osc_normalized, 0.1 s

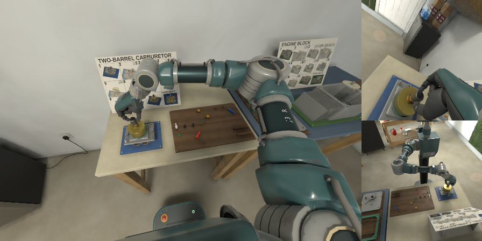R 472 129 153, 2 1 -100, 17 99 1, 15, tips 16 25 124, 16 67 125, 7 45 70, -10 42 62, -22 41 56. Base. Head -10 52. Camera 128 -15 546, 60 -11 -79, -17 -98 0

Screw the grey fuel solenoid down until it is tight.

[0.000, 0.000, 0.000, 0.000, 0.000, 0.000, 0.74, -0.036, 0.018, -0.002, 0.031, -0.017, 0.000, 0.000, 0.000, 0.000, 0.000, 0.000, 0.000, 0.000, 0.000, 0.000, 0.000, 0.000, 0.000, 0.000, 0.000]
